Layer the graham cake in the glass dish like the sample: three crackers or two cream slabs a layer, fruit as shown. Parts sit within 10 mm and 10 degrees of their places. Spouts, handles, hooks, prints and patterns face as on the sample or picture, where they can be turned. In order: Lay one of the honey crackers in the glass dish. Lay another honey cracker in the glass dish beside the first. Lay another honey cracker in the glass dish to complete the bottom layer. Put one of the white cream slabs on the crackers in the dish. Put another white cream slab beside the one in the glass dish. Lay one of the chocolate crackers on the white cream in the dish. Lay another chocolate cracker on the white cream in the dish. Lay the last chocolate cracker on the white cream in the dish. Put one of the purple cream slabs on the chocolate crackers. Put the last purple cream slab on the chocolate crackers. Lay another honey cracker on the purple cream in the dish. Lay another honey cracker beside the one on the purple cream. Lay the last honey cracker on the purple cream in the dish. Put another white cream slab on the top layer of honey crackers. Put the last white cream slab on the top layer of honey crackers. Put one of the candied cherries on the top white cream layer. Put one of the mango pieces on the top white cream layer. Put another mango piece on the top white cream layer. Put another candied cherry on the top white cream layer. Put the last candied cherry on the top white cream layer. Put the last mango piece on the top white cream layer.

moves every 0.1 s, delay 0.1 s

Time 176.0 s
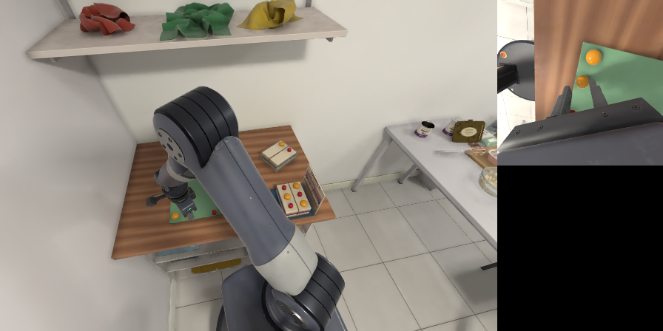C550 R447681339500600500435500576035e485552309 E484550

R500510504
R501510501
R501510499
R501509499
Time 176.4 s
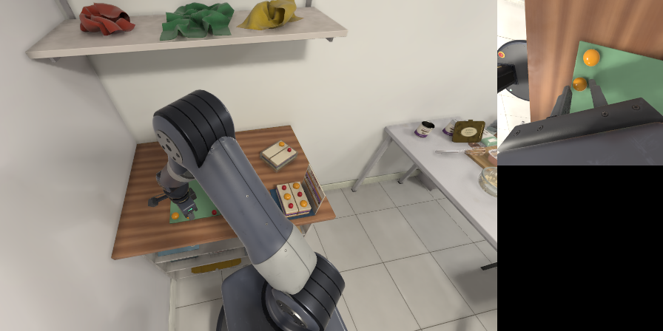C550 R447685340500600500435500576035e483554311 E484550

R501505500
hold
R501500500500501501497
R501500500500500501496
